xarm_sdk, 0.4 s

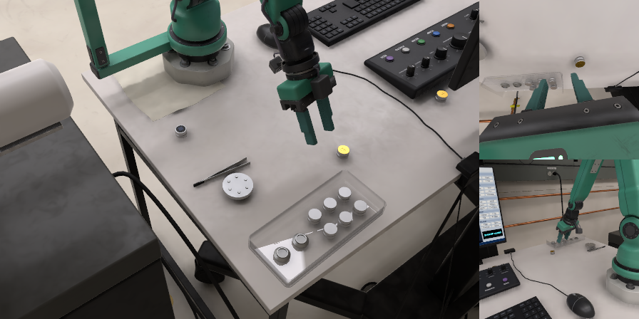R 397 25 83, 49 3 -87, -19 98 -7, 46. Camera 834 -490 781, -52 38 -77, 59 81 1
arm.set_servo_cartesian([396.8, 24.6, 83.3, -175.1, 29.3, -166.6])
arm.set_gripper_position(353)

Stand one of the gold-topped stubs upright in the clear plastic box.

arm.set_servo_cartesian([400.6, 73.6, 56.7, -175.5, 29.8, -160.6])
